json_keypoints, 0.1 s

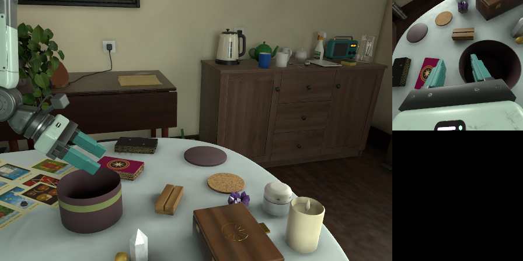R 356 160 108, 78 -14 -60, -24 -97 -9, 59. Camera 371 -524 446, 29 88 -37, 95 -30 3
{"arm": {"points": [262.0, 176.7, 180.6, 365.4, 198.2, 111.5, 346.7, 122.0, 104.6]}}

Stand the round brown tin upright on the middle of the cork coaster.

{"arm": {"points": [266.3, 175.9, 158.7, 368.7, 190.8, 89.9, 353.3, 127.8, 84.1]}}
